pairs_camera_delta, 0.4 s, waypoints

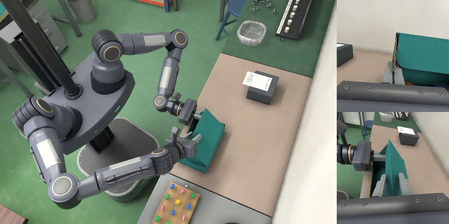R 103 95 1127, 57 -32 76, 82 20 -53, 27. L 173 28 1225, 91 30 -29, -40 79 -45, 2. Base. Camera 1179, -10 -50 -86

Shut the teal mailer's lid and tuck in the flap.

R: position x=+0 y=+1 z=+0 rotation rx=+0.1 ry=-0.1 rz=-0.1 grip=-1 | L: position x=-24 y=-8 z=+10 rotation rx=+0.0 ry=-0.2 rz=+0.7 grip=+18 | base forward=+0 left=+0 turn_left=+0.0
